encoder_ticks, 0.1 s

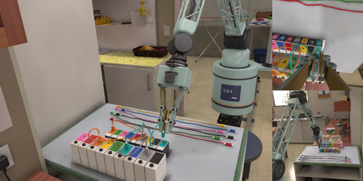R joints 10 41 103 45 8 -53, 967 -135 116, 52 0 -86, 0 100 0, 10. Torso joints 49. Base. Camera 1692 170 597, -80 -47 -38, -48 87 -7
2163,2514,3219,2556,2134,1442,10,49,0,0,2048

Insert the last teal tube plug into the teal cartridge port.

2163,2519,3222,2600,2130,1397,0,49,0,0,2048
